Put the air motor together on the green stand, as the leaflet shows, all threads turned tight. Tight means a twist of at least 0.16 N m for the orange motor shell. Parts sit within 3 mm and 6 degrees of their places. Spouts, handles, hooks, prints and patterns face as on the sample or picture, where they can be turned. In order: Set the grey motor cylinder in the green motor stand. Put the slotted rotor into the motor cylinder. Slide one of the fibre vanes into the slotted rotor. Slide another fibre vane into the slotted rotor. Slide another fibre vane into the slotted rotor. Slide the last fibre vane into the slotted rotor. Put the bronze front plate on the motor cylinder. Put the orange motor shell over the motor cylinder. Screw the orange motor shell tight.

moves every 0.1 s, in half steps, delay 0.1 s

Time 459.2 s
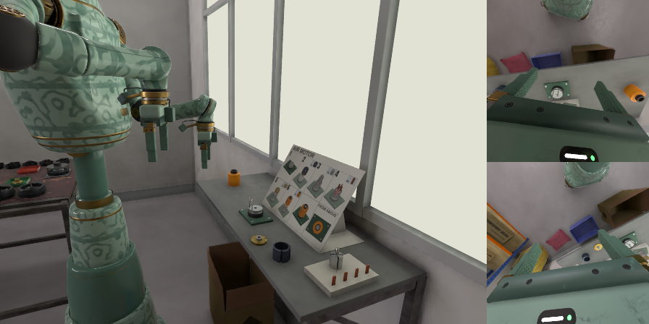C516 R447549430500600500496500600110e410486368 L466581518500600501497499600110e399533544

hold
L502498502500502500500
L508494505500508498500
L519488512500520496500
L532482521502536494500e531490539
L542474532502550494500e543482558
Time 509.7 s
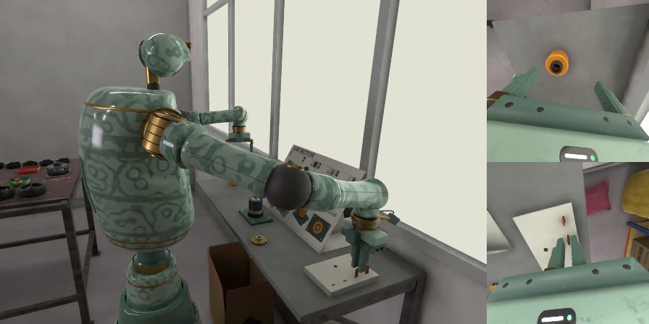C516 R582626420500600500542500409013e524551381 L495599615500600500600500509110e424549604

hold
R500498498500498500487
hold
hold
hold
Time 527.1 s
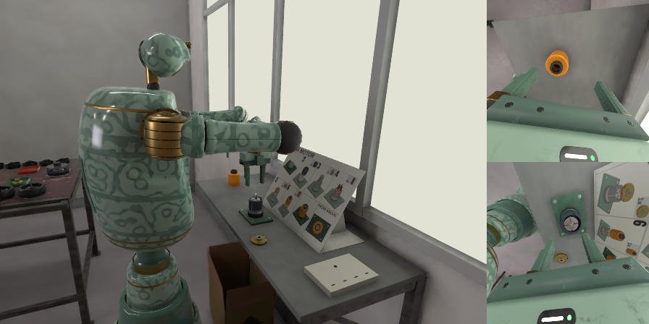C516 R513599511501600500589499546066e531539443 L495599615500600500600500509110e424549604

R508566404498480502500
R508570404498480500500
R508570404500480500500
R506568406500482500500
R505562414498484500500
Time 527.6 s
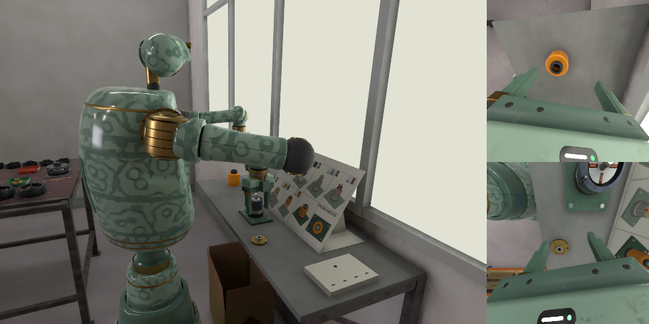C516 R515617485500600500579499562072e534546419 L495599615500600500600500509110e424549604

R506554426498484500500
R504540446500488500500
R503524466500494500500
R499512484
hold
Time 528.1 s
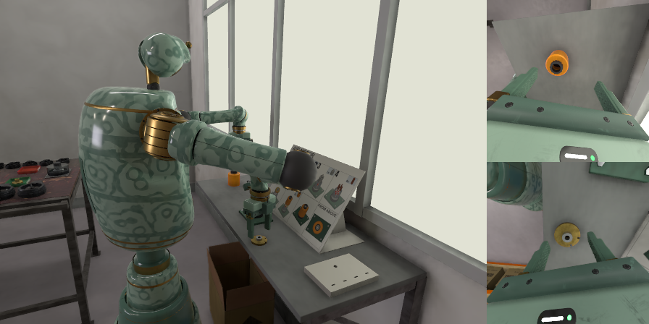C516 R516629470500600500572500570072e532550404 L495599615500600500600500509110e424549604

hold
R500498500
R500500500
R500508500500498500500
R498520500
R498528500
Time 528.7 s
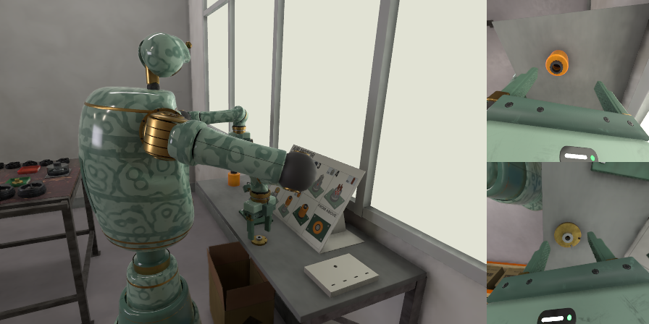C516 R516630470500600500571500570072e532550404 L495599615500600500600500509110e424549604

R500530500
R500520500
R500510500
hold
hold
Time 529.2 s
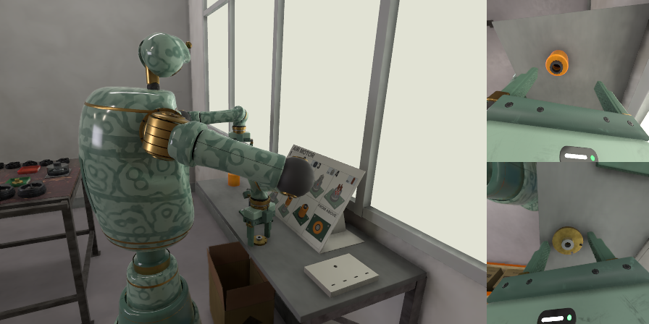C516 R516636470500600500571500570072e531554405 L495599615500600500600500509110e424549604

R498498500500500500460
R498498500500500500460
R500498500500500500460
R500500498500500500490
R500500498500500500490
R500500500500500500490
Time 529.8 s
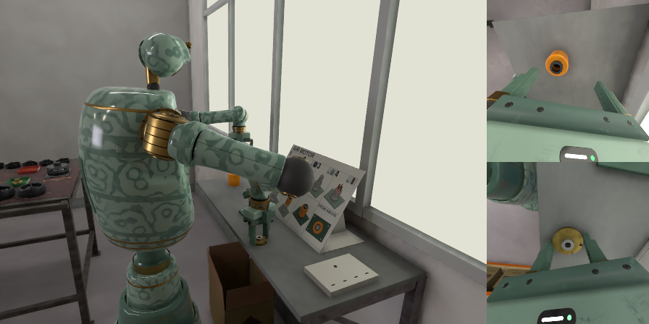C516 R516636470500600500571500570055e531554405 L495599615500600500600500509110e424549604

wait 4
R498480500500504500500
R498462506500510500500
R498446522500536500500
R497440540500562500500
R496444550500578500500
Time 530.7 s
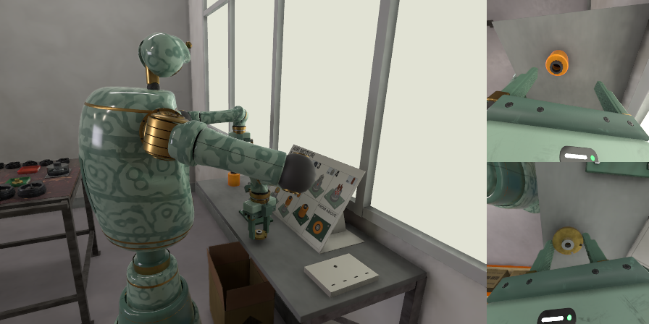C516 R515629472500600500579500561055e532551405 L495599615500600500600500509110e424549604

R496454554500584500500
R495460556502588500500e498518546
R497460556502588498500e496518546
R496458554500588498500
R495458556500588500500
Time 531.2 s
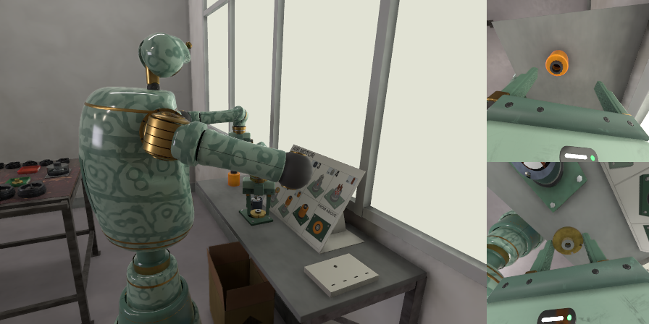C516 R515616486500600500599500487055e533554417 L495599615500600500600500509110e424549604

R495460556500588500500
R498460554500588498500
R496458554502588498500
R495458556502588498500e491490555
R496462554500588500500e493476556
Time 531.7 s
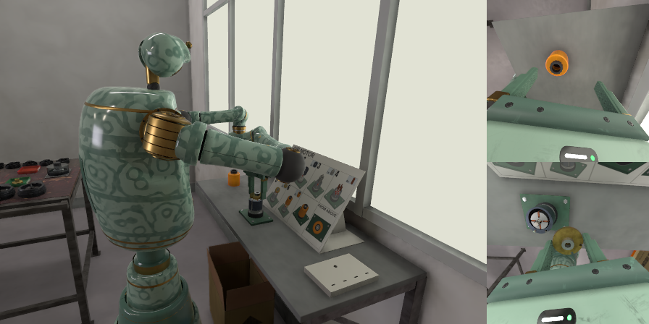C516 R515605501500600500557500418055e531554431 L495599615500600500600500509110e424549604

R496470554500586500500e492476553
R496496550500580498500e486492545
R497524542502568498500e485506537
R498540524502542500500e491510517
R499538508
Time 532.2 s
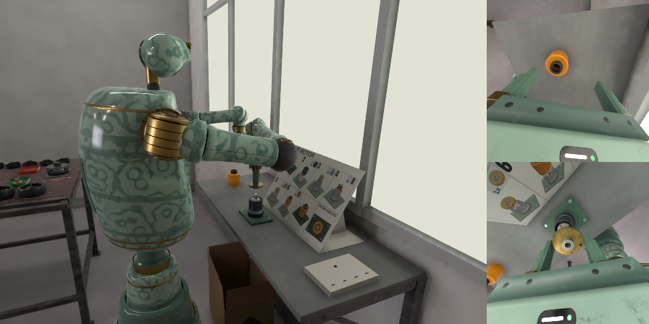C516 R514602515500600499485499401055e528551445 L495599615500600500600500509110e424549604

R500522500500502500500
R500506498
hold
hold
R500504498
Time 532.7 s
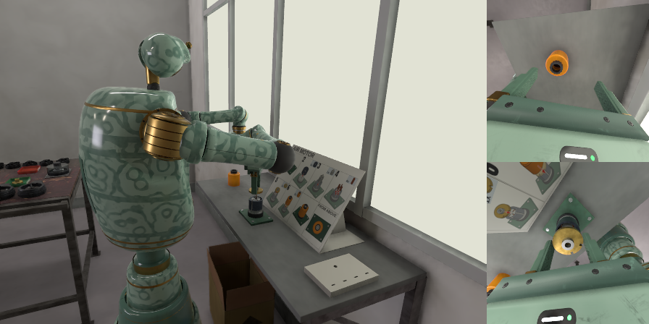C516 R514608517500600500478500402055e527553446 L495599615500600500600500509110e424549604

R500508498
R500510498500498500500
R498508500
R498506500
R500506500
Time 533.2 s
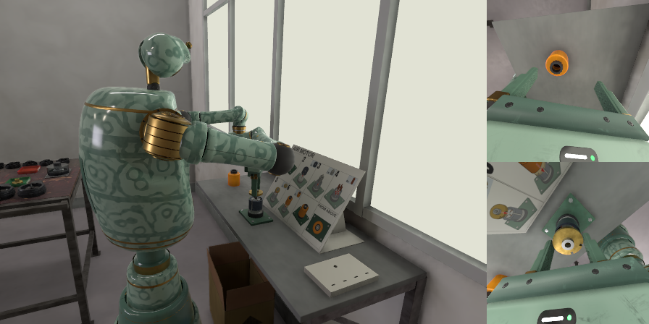C516 R514610516500600500479499402055e527554445 L495599615500600500600500509110e424549604

R500506498
R498506498
hold
R500500500
hold
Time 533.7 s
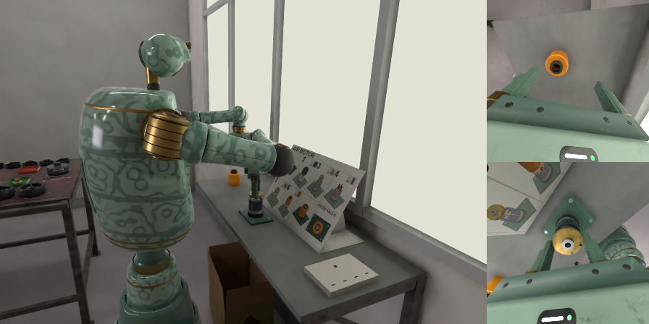C516 R514612516500600500479500402055e527556445 L495599615500600500600500509110e424549604

hold
R498512500
R498524498
R498520498
R500508500500500498515
hold
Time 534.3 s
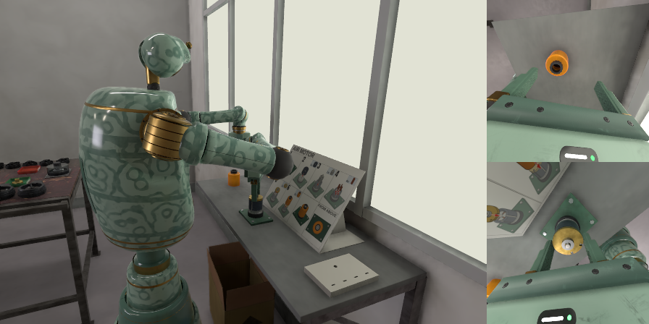C516 R514616516500600500479500402055e526558445 L495599615500600500600500509110e424549604

R500500500500500500500
hold
R498500498
hold
hold
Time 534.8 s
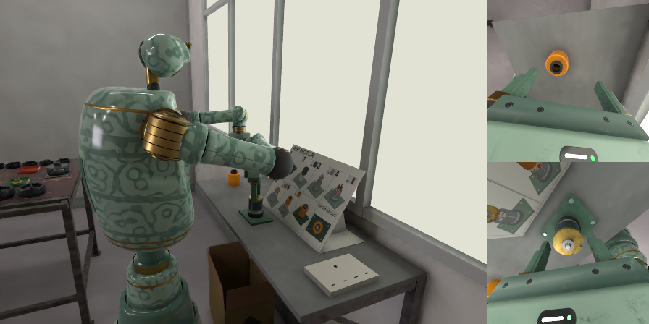C516 R514616516500600500479500402070e526558445 L495599615500600500600500509110e424549604

hold
R500484500 L492510497500500500472
R500464500 L485526493
R500440496 L475544490
R503424488500500500510 L469554487498500500500
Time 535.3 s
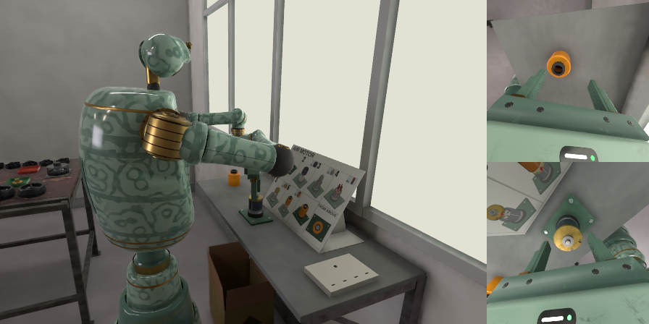C516 R514611516500600500479500402070e527556445 L493603614500600500600500509082e422550604

R515422461 L473548488
R528434430 L481534492
R540456407 L491516493
R545478395
R547486391
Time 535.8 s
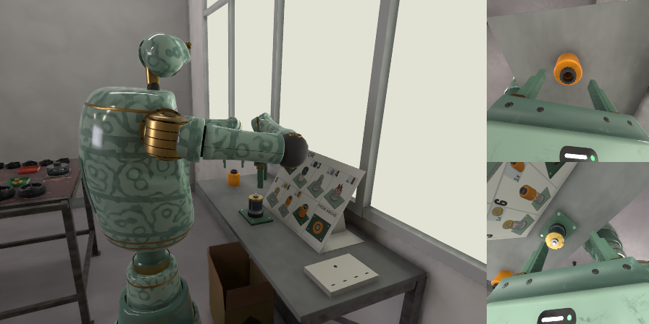C516 R521595500501600500479500402080e533545432 L488613612500600500600500509082e417553604

R545488391
R545488391e495496389
R545490393e489494395
R542498401
R535506415
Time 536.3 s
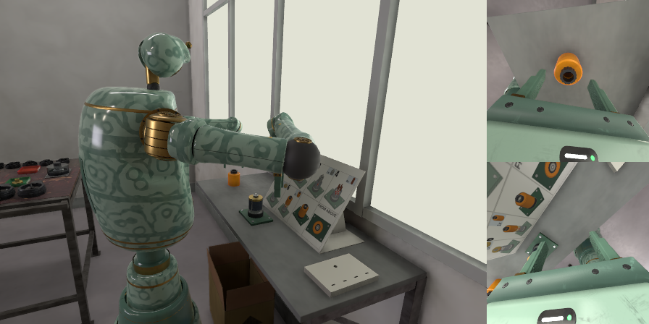C516 R533592472501600500479500402080e533542402 L488613612500600499600500509082e416553604

R521518446
R508526477
R502518494
hold
R500500500
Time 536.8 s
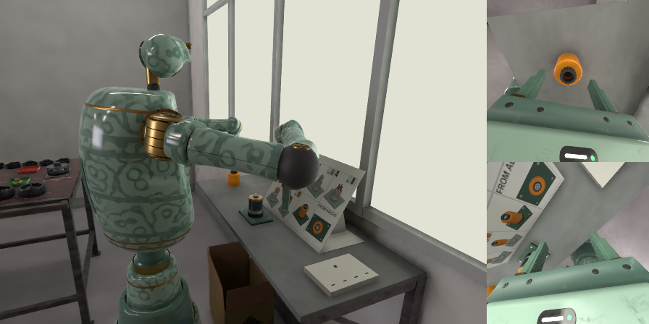C516 R536596462500600500479500402080e530543390 L488613612500600499600500509082e416554604

hold
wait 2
L502512498
L502530494
L500548494
L500560498
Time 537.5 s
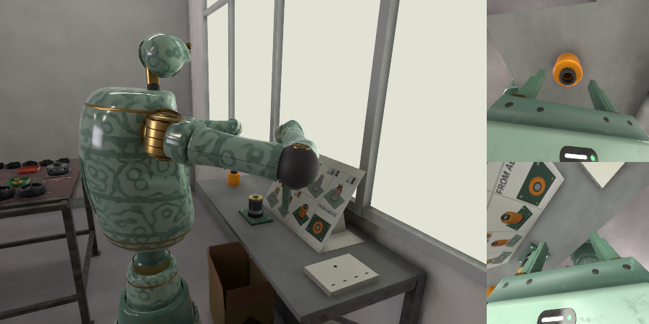C516 R537596462500600500479500402080e530543390 L488616611500600499600500509082e417555604

L500560500
L500550500
L498532500
L498516500
hold
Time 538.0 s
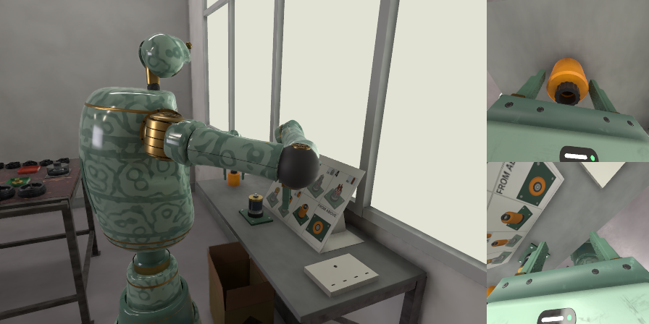C516 R537596462500600500479500402080e530543390 L488630611500600499600500509082e418561602

hold
L500500500500500500460
L500500500500500500460
L500498498500500500460
L500498498500500500490
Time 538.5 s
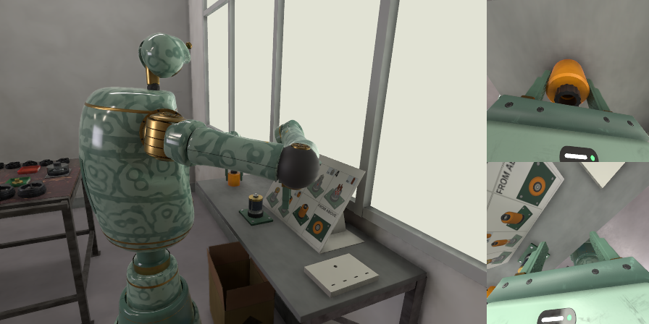C516 R537596462500600500479500402080e530543390 L489631611500600500600500509063e419561602

L498498500500500500490
L498498500500500500490
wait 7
L500496498
hold
L498498500
hold
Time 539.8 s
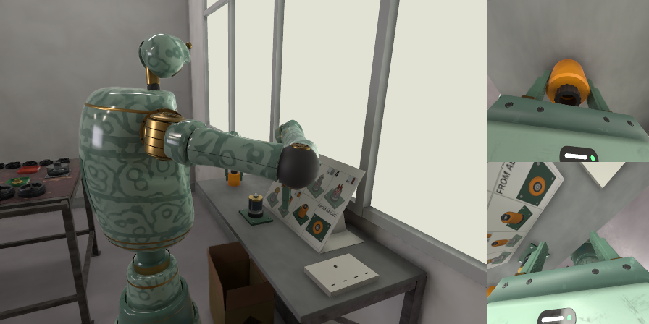C516 R537596462500600500479500402080e530543390 L489630611500600499600500509064e419561602

L498496500
L500480498
L503464490
L511452463
L518446431
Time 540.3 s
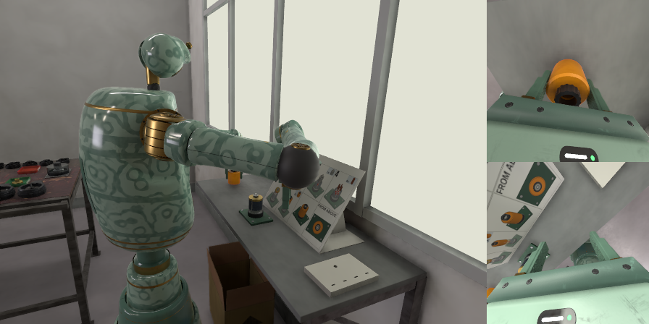C516 R537596462500600500479500402080e530543390 L489627610500600500600500509064e418559602

L526450406502502500500
L529460390500504500500
L532464384
L532464384500502502500
L534464384500504502500
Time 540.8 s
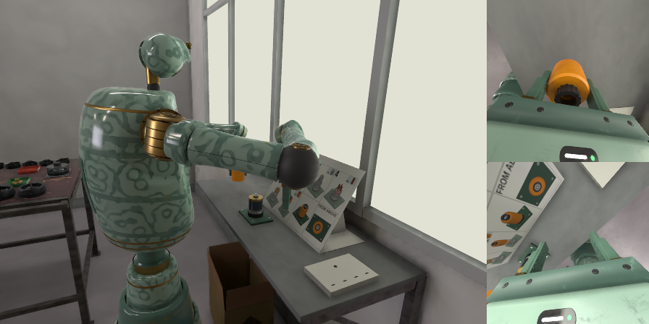C516 R537596462500600500479500402080e530543390 L495615585501600500600499507064e425558602

L534464384
L532462384498502500500
L532462384500502500500
L532464384500504500500
L534464384
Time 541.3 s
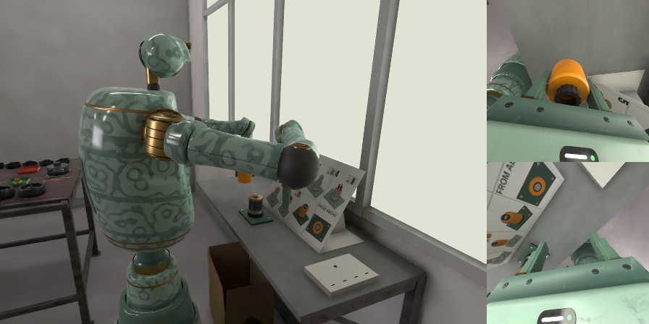C516 R537596462500600499479500402080e530543390 L503606557500600500600500505064e446556595

L531464386498502500500
L531466388498504500500
L529478396e570488433
L523496412
L512516447
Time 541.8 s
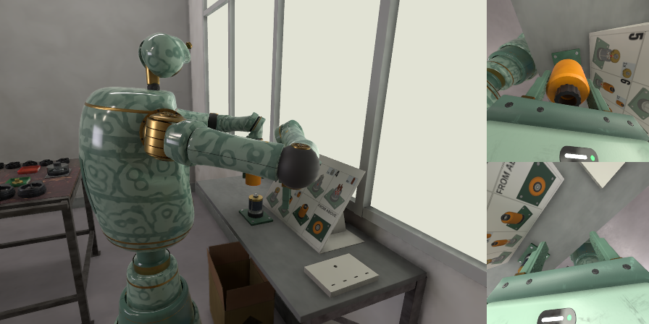C516 R537596462500600500479500402080e530543390 L513597524499600500600501502064e468550579

L504528480
L500520498
L500506502
hold
hold
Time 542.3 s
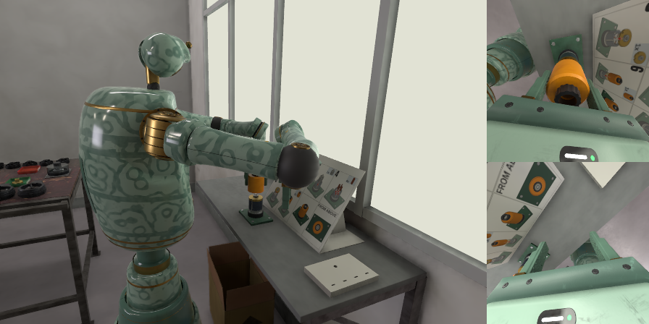C516 R537596462500600500479500402080e530543390 L514601517500600500600500502064e471553574

L500512502500496500500
L500524502500488498500
L500524502500480498500
L498518500500474500500
L498514500500468500500
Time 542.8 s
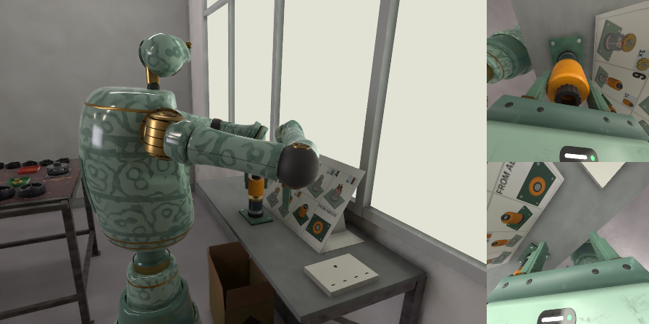C516 R537596462500600500479500402080e530543390 L515605517500600500599500510064e470555574

L498512500500460500500
L500510500500454500500e500502500
L500508500500448500500e502500500
L498506500500446500500e502494500
L498504500500444500500
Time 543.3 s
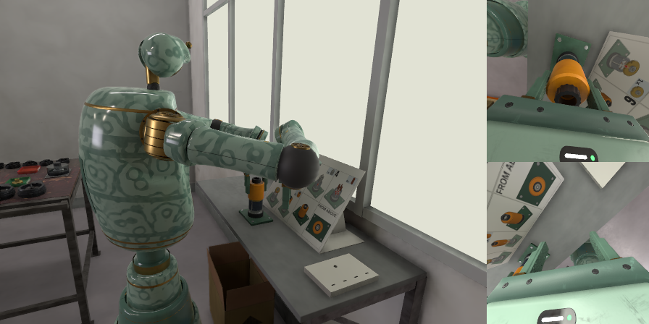C516 R537596462500600500479500402080e530543390 L515609517500600500588500548064e470556574

L498502500500444500500
L500504500500444500500
L500504500500446500500
L498504500500446500500
L498504500500446500500e500498502
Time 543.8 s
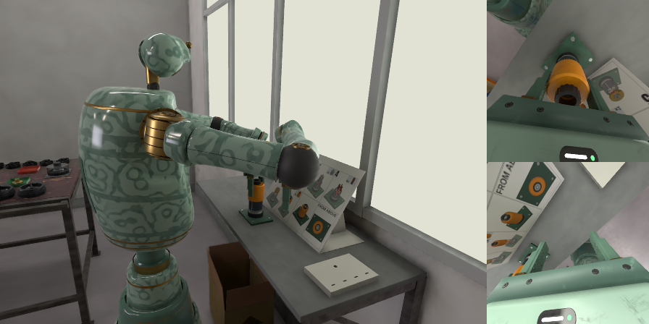C516 R537596462500600500479500402080e530543390 L515611517500600500552500585064e471553574

L500502500500446500500
L500504500500452500500
L498502500500462500500
L498502500500478500500
hold
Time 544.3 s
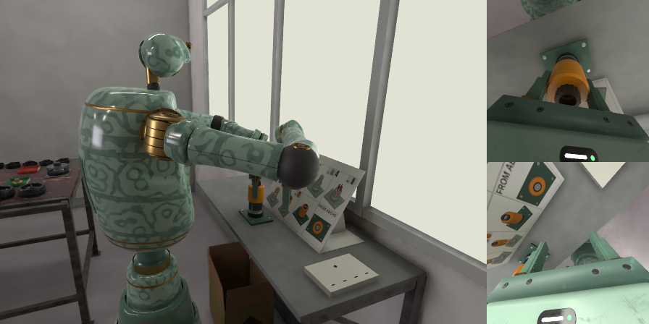C516 R537596462500600500479500402080e530543390 L515612517500600500509500600064e471551574

hold
L498498498500500500500
hold
hold
L500506500500496500500
L500512500500492500500
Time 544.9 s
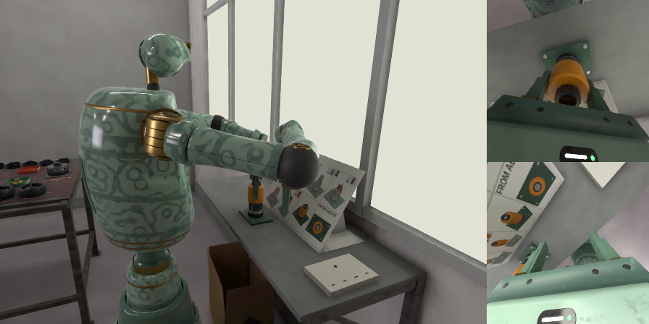C516 R537596462500600500479500402080e530543390 L514612517500600500505500600064e471551574

L498518500500486500500
L498522500500478500500
L500524500500468500500
L500520500500462498500
L500516500500454498500
